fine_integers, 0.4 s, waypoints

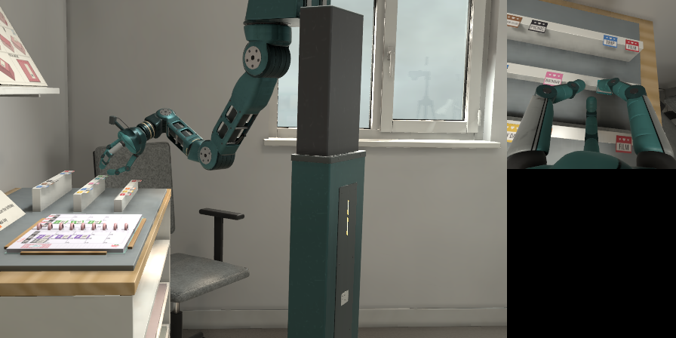R 623 69 968, 58 43 -70, 37 -90 -25, 25, tips 0 -21 153, 18 10 152, -18 11 153. Base. Camera -799 1478 1205, 52 -84 -12, -85 -53 2
62281,6893,96767,-25702,-3691,-9651,2507,0,-2053,15262,1808,1044,15248,-1827,1055,15265,0,0,0

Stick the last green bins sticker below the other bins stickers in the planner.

66550,1541,96167,-24962,-3547,-10490,2554,0,-2017,15259,1779,1004,15243,-1791,1050,15252,-57,0,3
